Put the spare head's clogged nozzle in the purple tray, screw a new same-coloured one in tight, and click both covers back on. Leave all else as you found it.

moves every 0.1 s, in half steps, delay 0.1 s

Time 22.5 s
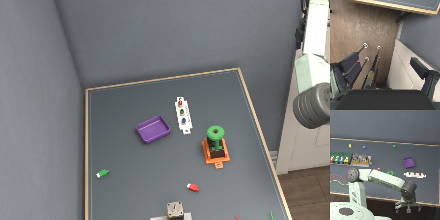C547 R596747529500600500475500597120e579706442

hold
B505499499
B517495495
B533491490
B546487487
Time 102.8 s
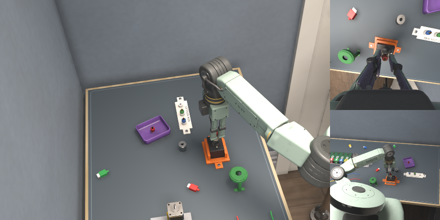C547 R519767477500600499463500593021e577717409

R500500500500392500500
R500500500502392502500e506490501
R500498500500392502500
R500500498500392500500e499508496
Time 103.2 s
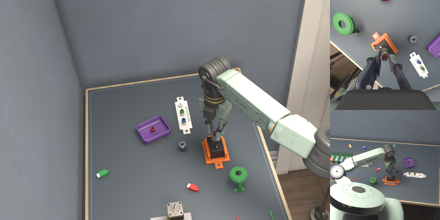C547 R519767477500600499413500550021e579711410

R500500498500392500500e500502498
R500502500502392500500e498508498
R500500500500392500500e500500500
R500500500500390500500e502498500
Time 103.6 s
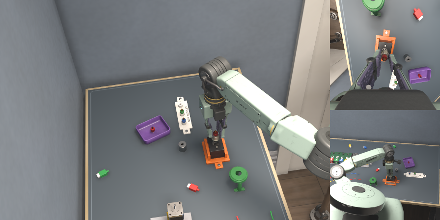C547 R519767477500600500403500476021e579712410

R500500500500392500500e500504498
R502500500500390500500
R500500500500392500500e500504498
R500498500500392500500e500500500
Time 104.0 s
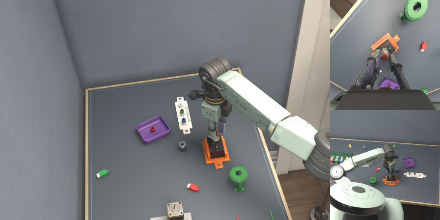C547 R519767477500600500457500410021e579711410

R500500500500392500500e498508498
R500500500498392500500e500500500
R502500500500392500500e502498500
R500500500500392500500e500502498
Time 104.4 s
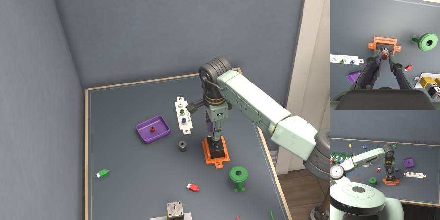C547 R519767477500600500532500405021e579712410

R500500500500394500500
R500500502500408500500e498502500
R500500500500428500479e495516497
R500500500500462500500
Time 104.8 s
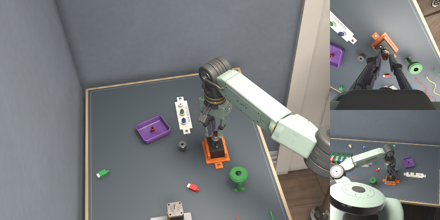C547 R519767477500600500587500451021e579711410

R500500500500492500500
R500498500500526500500
R500498500500552500500
R500498500500578500500
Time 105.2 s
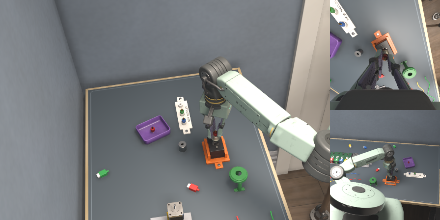C547 R519767477500600500591500459013e578714409

R500498500500598500500
R500498500500606500500e485540497
R500498500500610500500e487532498
R500498500500608500500e500500500
